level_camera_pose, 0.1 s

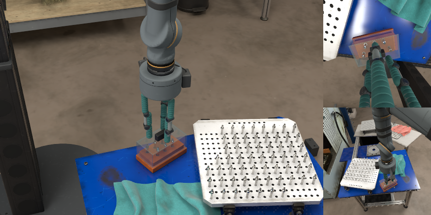R 2 815 925, 0 100 1, -32 0 -95, 40. Base. Camera 900, 0 62 78, 100 -1 0
R500704481500600501468500405040 B500500500

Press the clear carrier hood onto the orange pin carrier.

R500703481500600501468500405040
